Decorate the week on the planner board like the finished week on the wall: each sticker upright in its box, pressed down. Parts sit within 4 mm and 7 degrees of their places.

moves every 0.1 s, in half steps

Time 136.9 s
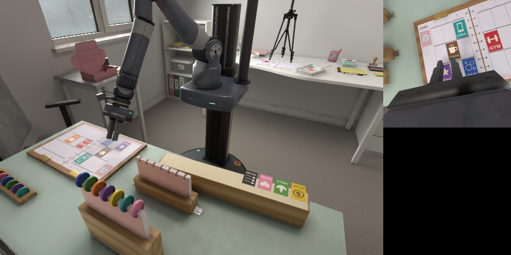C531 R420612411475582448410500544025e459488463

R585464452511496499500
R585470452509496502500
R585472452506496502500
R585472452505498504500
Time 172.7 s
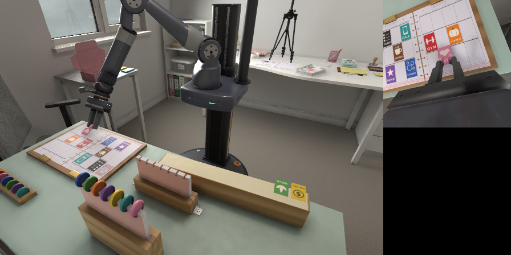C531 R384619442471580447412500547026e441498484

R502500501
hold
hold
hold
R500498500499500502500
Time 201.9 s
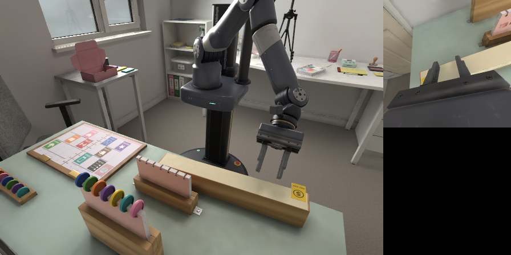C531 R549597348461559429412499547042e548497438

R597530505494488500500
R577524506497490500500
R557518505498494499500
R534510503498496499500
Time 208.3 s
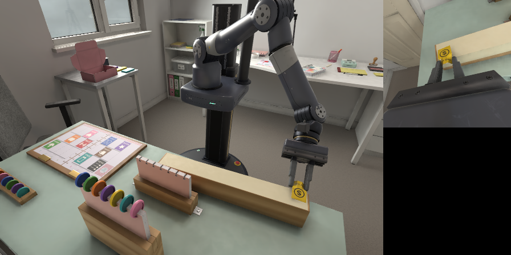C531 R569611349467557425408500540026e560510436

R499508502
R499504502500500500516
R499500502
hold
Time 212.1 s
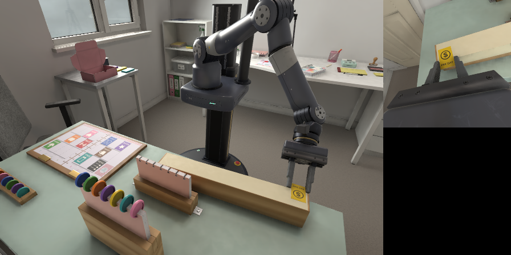C531 R569611348468557424408500539030e560510436

hold
hold
hold
hold
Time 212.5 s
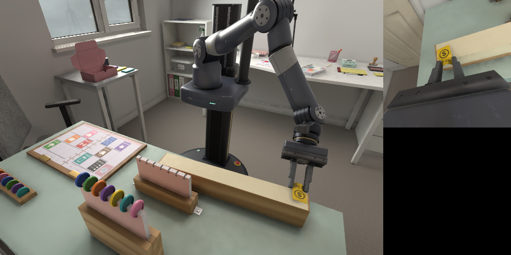C531 R569611348468557425408500539026e560510436

hold
hold
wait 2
R499498502497500500500
R499496502
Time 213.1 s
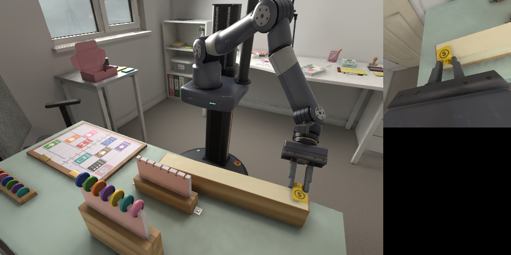C531 R569611348468556424408500539026e560510436

R499494502500500500500
R499488502
R499478502501500498500
R499468502
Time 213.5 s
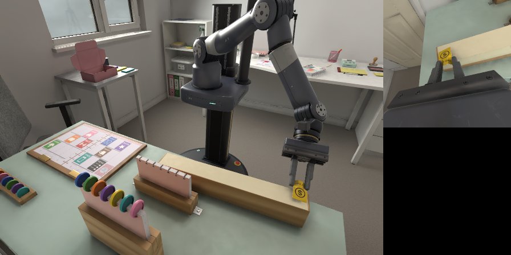C531 R569607348468557424408500539026e559508436

R499462502
R500462503
R499466502
R499478502
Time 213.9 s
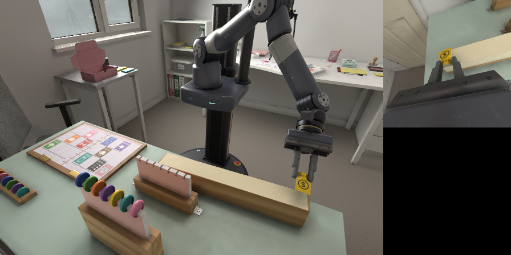C531 R569600348468557424408500539026e558503439

R499490502
hold
hold
R497506503
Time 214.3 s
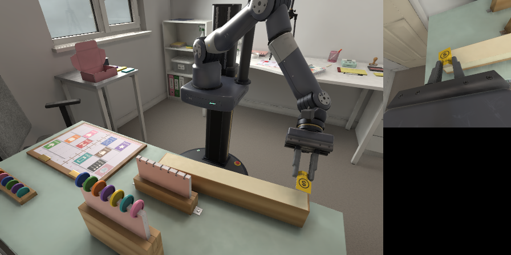C531 R569600348468557424408500539026e557502439

R497516503
R499524504
R499528504
R497530503
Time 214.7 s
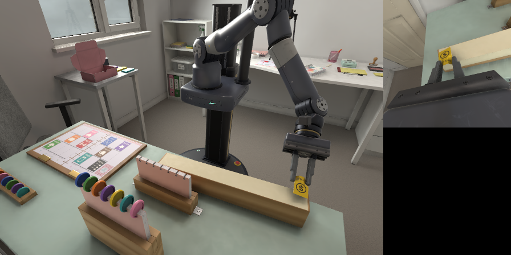C531 R569606349468557424408500539026e559505438

R499530502
R499522502
R499514502
R499508502
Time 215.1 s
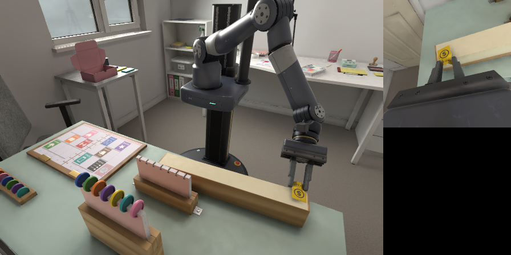C531 R569610349468557424408500539026e560509436

R499504502500500500516
hold
hold
hold
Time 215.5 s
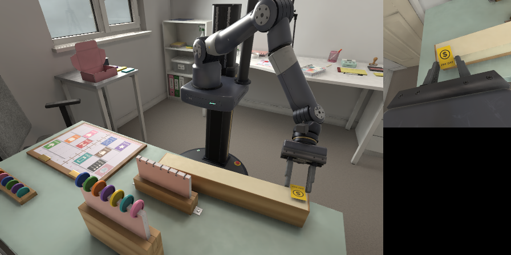C531 R569611349468557424408500539042e560510436

hold
R500492503
R500486503
R499478502
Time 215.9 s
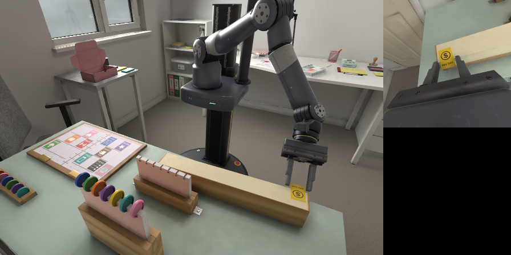C531 R569610349468557424408500539042e560509436

R499472502
R500474503
R500482503
R499488502
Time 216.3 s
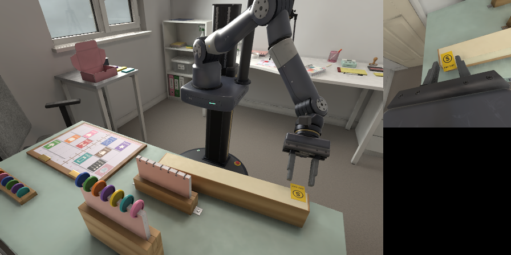C531 R569605349468557424408500539042e559505438

hold
R499496502
hold
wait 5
R497506503500498500500
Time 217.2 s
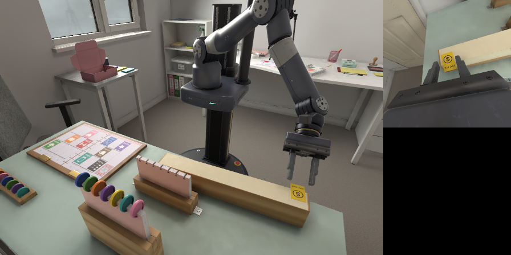C531 R569604349468557424408500539042e558505438

R497516503500496500500
R497522500500496500500
R497520500500496500500
R497510500
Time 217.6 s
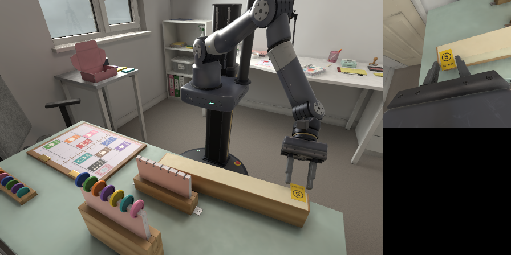C531 R569608349470557424407500537042e559507437

R499502502
hold
hold
R500504500
R500508500
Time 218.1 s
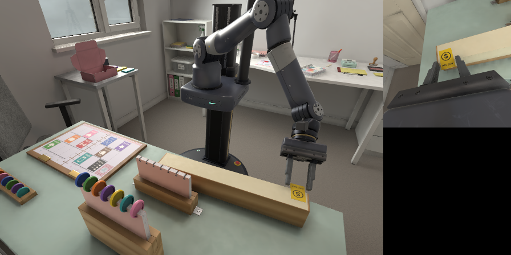C531 R569609349470557424407500536042e559508436

R497508500
R499504502
R499502502
hold
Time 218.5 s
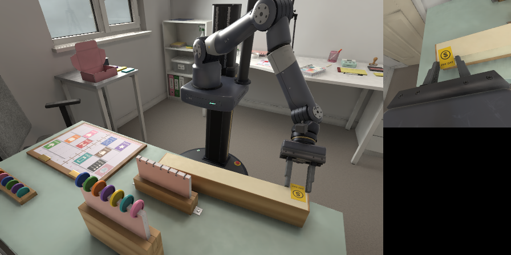C531 R569611349470557424407500536042e559509436

hold
R499498502500500500484
hold
hold
hold
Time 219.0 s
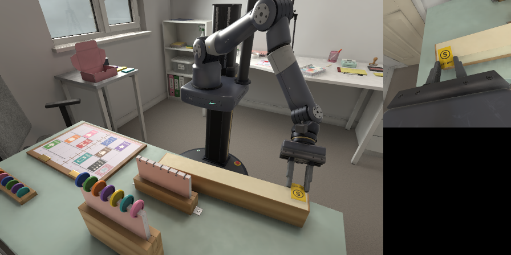C531 R569611349470557424407500536026e559509436

hold
hold
hold
hold
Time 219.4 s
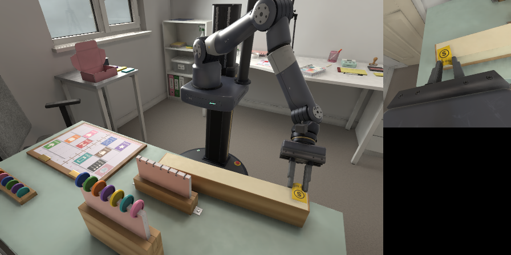C531 R569611349470557424407500536026e559509436

hold
hold
hold
hold
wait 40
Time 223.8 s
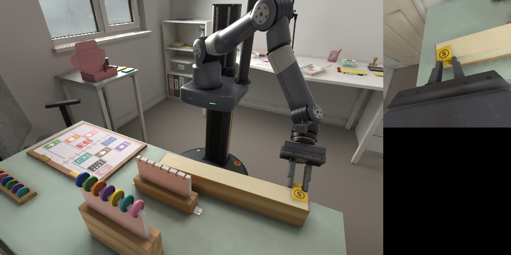C531 R569611349470557424407500536026e559509436

R499496502497500500500
hold
hold
R499494502
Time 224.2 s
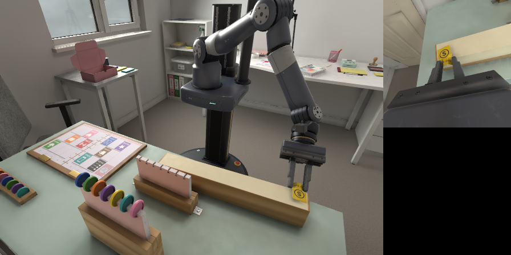C531 R569611349470556423407500536026e559509436

R499488502501500498500
R499478502
R499468502
R499462502
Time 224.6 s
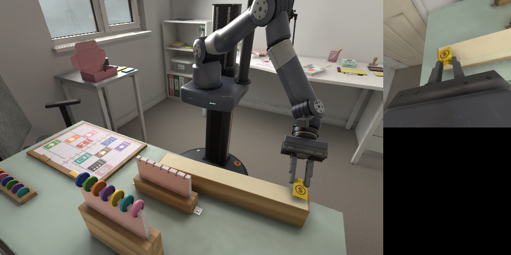C531 R569605349470557423407500536026e558506437

R499460502
R499468502
R499480502
R499490502
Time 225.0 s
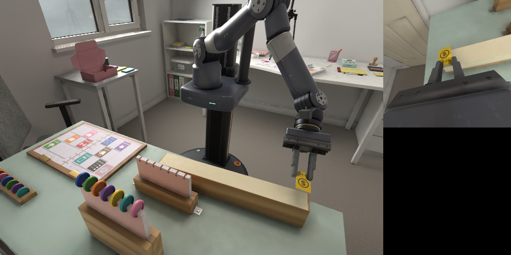C531 R569600349470557423407500536026e557502439

hold
hold
hold
R500506503
R500516503
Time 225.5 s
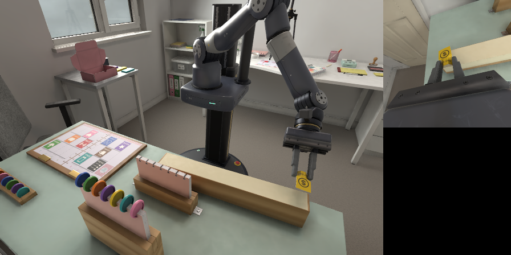C531 R569600349470557423407500536026e557502439

R499524502
R497530503
R497530503
R499528502
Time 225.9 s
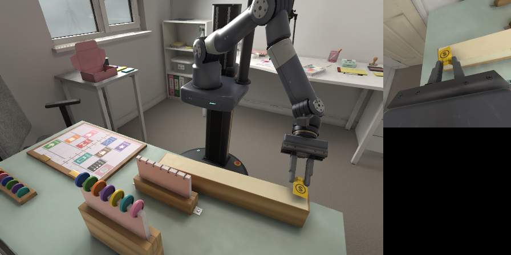C531 R569606349470557423407500536026e558506437

R499522502
R499516502
R499508502
R499504502500500500516
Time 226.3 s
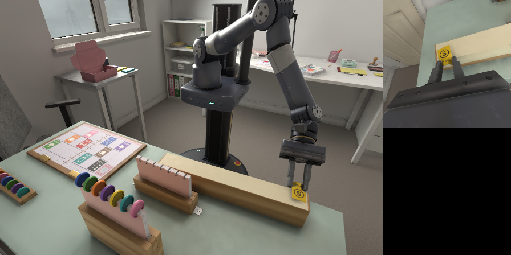C531 R569611349470557423407500536026e559509436

hold
hold
hold
hold
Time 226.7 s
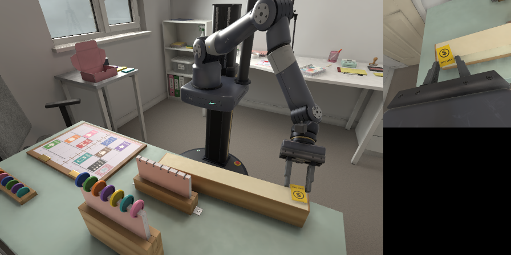C531 R569611349470557423407500536042e559509436

R500492503
R500484503
R500476503
R499474502
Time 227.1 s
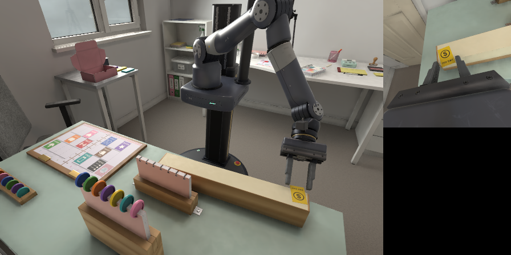C531 R569608349470557423407500536042e559507437

R499478502
R499482502
R499488502
R499492502
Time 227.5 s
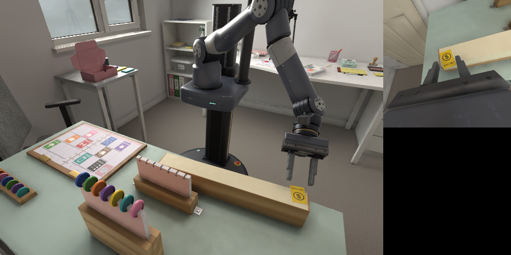C531 R569604349470557423407500536042e558504438

hold
R499496502
hold
hold
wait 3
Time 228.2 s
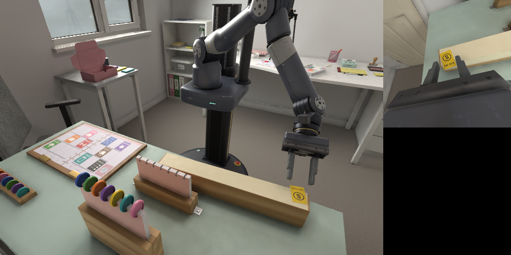C531 R569604349470557423407500536042e558504438

R499508502500494500500
R499518502500490500500
R496524502500488500500
R496520502500488500500
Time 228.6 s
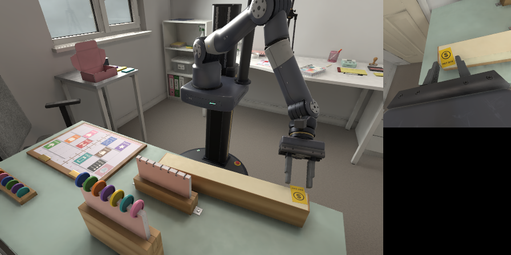C531 R569608349476557421404500529042e557505437

R499512502
R499504502
hold
hold
R500502503
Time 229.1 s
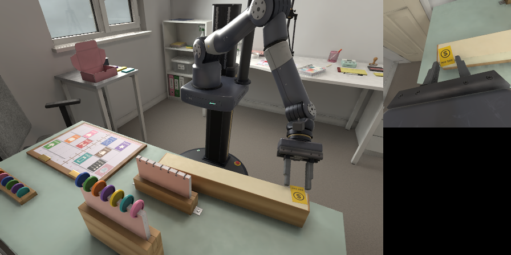C531 R569609349477557421404500528042e557506436

R502508501
R500508500
R499506502
hold
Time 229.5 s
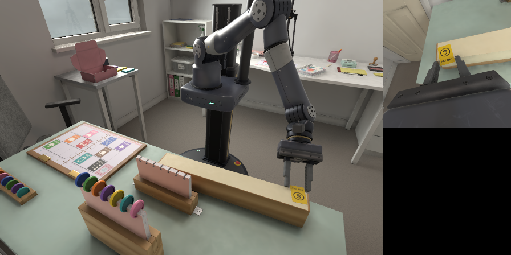C531 R569611349477557421404500528042e557507436

hold
hold
R499500502500498500484
hold
R499498502500500500500
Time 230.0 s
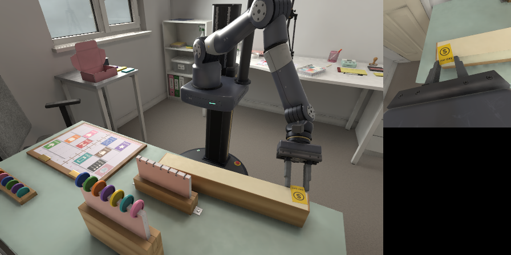C531 R569611349478557421404500527031e557507436

hold
hold
hold
hold
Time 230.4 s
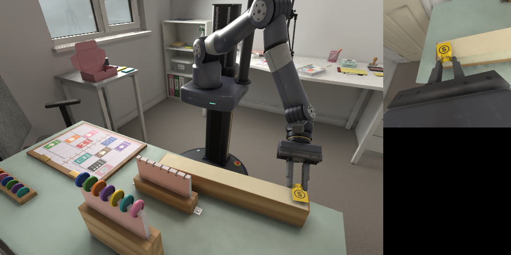C531 R569611349477557421404500527026e557507436

hold
hold
hold
hold
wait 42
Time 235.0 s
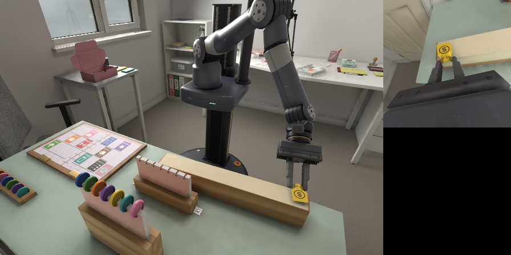C531 R569611349477557421404500527026e557507436

R499498502497500500500
R499494502
R499492502500500500500
R499484502503500500500
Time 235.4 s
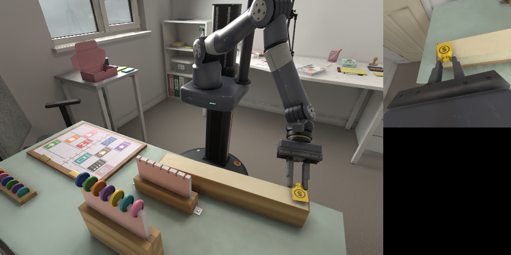C531 R569610349477557421404500527026e557507436

R499474502
R499464502
R499458502
R499462502
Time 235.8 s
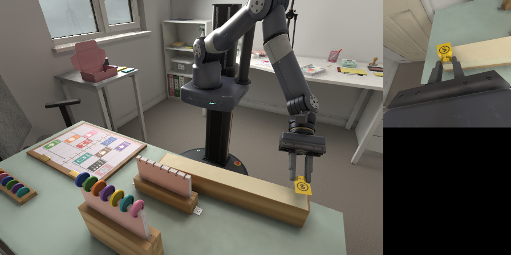C531 R569602349477557421404500527026e556502438

R499474502
R499484502
hold
R499498502
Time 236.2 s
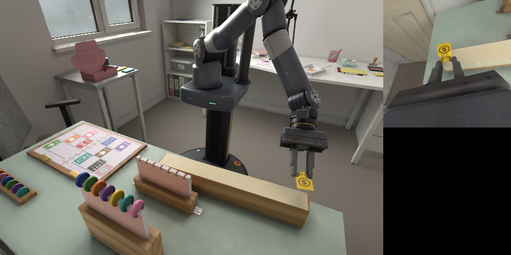C531 R569600349477557421404500527026e555499440

hold
hold
R475490502502502501500
R448482502504504501500
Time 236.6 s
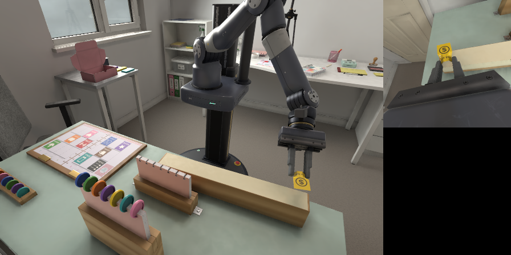C531 R565599349476558422404499528026e554499440

R421474500506504502500
R403472498506504502500
R398470496506504502500
R396470494506504502500
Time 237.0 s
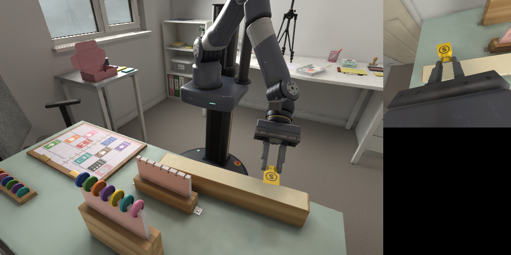C531 R544593348473561425405496531026e542491440

R396470494504504501500
R396472494503504503500
R396476494503502503500
R396478494
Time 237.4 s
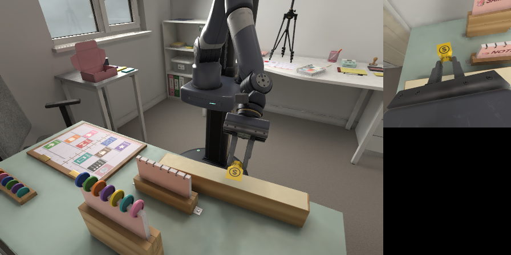C531 R522587347471563428406494532026e529485441

R395480496502500501500
R395482499503500503500
R395484501
R394488506503500500500
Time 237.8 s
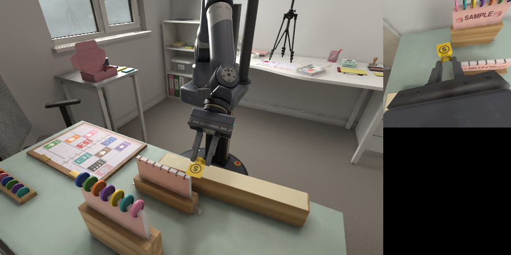C531 R498584346470563429406492532026e517482442

R393494510
R393496513503498500500
R395500517504498498500
R397502521504498498500
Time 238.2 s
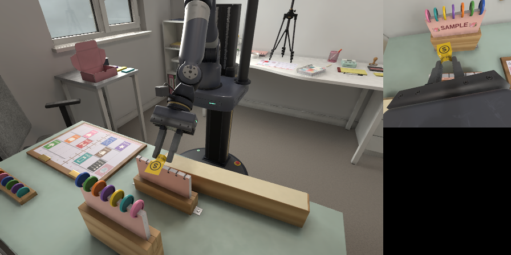C531 R478584348472566430405492531026e504481444

R398506528506498500500
R397512533507500498500
R403516535505500497500
R408518539505500497500
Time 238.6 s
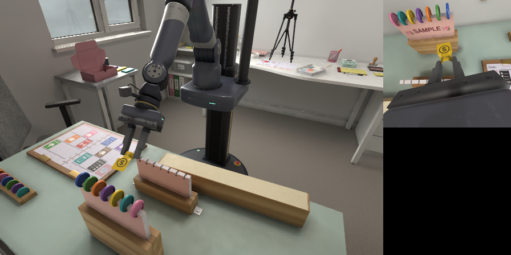C531 R453587356474570433405492529026e491482446

R409522543507500495500
R410526549507502495500
R411528553507502495500
R413530557508502494500
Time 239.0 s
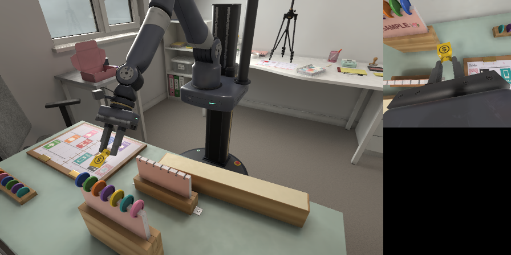C531 R433593366476574437405494529026e479485449

R415532558508502494500
R416534560507504492500
R419534562505504494500
R419536565505504494500
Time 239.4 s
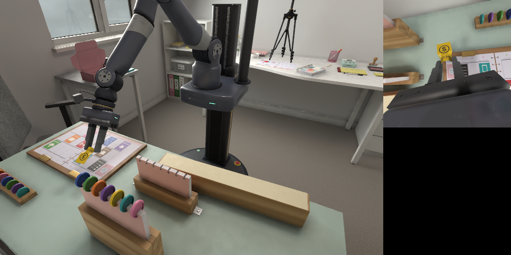C531 R415601380479578441405498531026e467490453

R422534565505506494500
R425536565505506494500
R425534565504506495500
R422534568503508497500
